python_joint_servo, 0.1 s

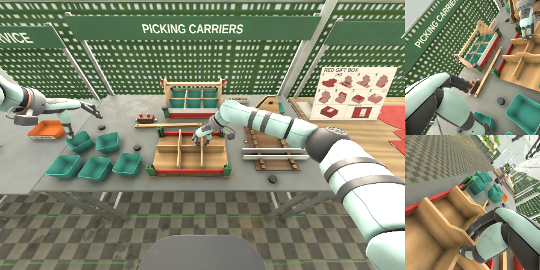R joints 74 34 -69 74 121 -62 -33, 520 3 81, 2 4 -100, -5 100 4, 18, tips 13 23 104, 18 53 105, 3 53 105. L joints 54 109 -44 120 115 -56 28, 442 361 272, -1 0 -100, -94 34 1, 81, tips 13 10 103, 18 -89 104, 3 -90 105. Torso joints 254. Base. Head 0 42. Camera 135 2 578, 66 0 -75, 0 -100 0
right.servo_j([1.292, 0.589, -1.212, 1.299, 2.108, -1.090, -0.581])
right.gripper.move(0.018)
right.move_thumb(0.013, 0.023, 0.104)
right.move_index(0.018, 0.053, 0.105)
right.move_middle(0.003, 0.053, 0.105)
left.servo_j([0.948, 1.904, -0.773, 2.090, 2.003, -0.977, 0.493])
left.gripper.move(0.081)
left.move_thumb(0.013, 0.010, 0.103)
left.move_index(0.018, -0.089, 0.104)
left.move_middle(0.003, -0.090, 0.105)
torso.move(0.254)
base.move(0.000, 0.000, 0.000)
head.move(-0.001, 0.734)

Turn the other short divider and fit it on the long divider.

right.servo_j([1.298, 0.595, -1.210, 1.307, 2.112, -1.095, -0.573])
right.gripper.move(0.019)
right.move_thumb(0.013, 0.023, 0.105)
right.move_middle(0.003, 0.054, 0.105)
